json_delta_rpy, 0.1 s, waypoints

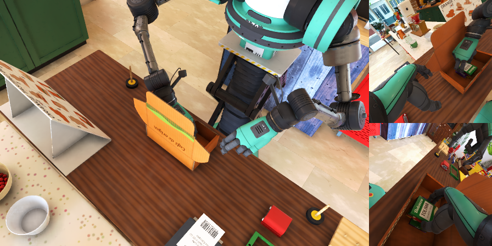R 444 -9 940, 0 2 -100, 4 100 2, 53, tips 15 10 124, 24 78 126, 7 78 125, -10 43 56, -22 42 51. L 435 180 1063, -10 -24 -97, -93 36 1, 72, tips 15 -3 124, 24 -90 126, 6 -90 125, -10 -40 66, -21 -39 59. Base. Camera 913 310 1750, -50 -34 -80, -63 78 6

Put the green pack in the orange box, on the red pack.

{"right": {"position": {"x": 0.7, "y": -0.5, "z": -1.6}, "rotation": {"roll": 0.2, "pitch": 0.0, "yaw": -0.2}, "grip": 0.61, "thumb": {"thumb_x": 0.0, "thumb_y": -3.9, "thumb_z": 0.0}, "index": {"index_x": 0.0, "index_y": 5.0, "index_z": 0.0}, "middle": {"middle_x": 0.0, "middle_y": 5.0, "middle_z": 0.0}, "ring": {"ring_x": -0.1, "ring_y": -0.6, "ring_z": 0.1}, "little": {"little_x": 0.9, "little_y": -1.3, "little_z": 1.4}}, "left": {"position": {"x": 0.2, "y": -0.1, "z": 0.3}, "rotation": {"roll": -0.3, "pitch": -0.2, "yaw": -0.6}, "grip": 0.74, "thumb": {"thumb_x": 0.1, "thumb_y": -0.5, "thumb_z": 0.0}, "index": {"index_x": 0.0, "index_y": -0.2, "index_z": 0.0}, "middle": {"middle_x": -0.1, "middle_y": -0.1, "middle_z": 0.0}, "ring": {"ring_x": -0.1, "ring_y": 0.1, "ring_z": 0.0}, "little": {"little_x": 0.1, "little_y": 0.4, "little_z": 0.0}}}
